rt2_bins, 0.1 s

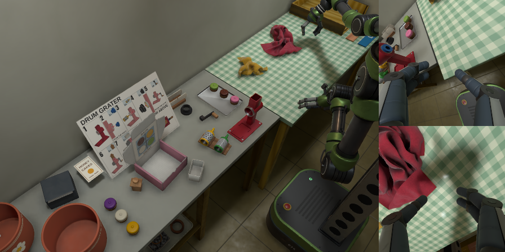R 644 -582 114, 0 1 -100, -62 -79 -1, 56, tips 0 -37 145, 12 36 147, -12 36 147. L 335 -24 104, 70 13 -70, -38 -77 -52, 50, tips 0 34 145, 12 -33 147, -12 -33 147. Base. Camera -3 1146 1232, 44 -46 -77, -71 -70 1

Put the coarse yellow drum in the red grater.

0 128 128 128 128 128 128 141 128 128 128 128 128 128 128 128 128 128 128 128 128 128 128 153 128 128 128 128 128 128 128 128 128 129 140 128
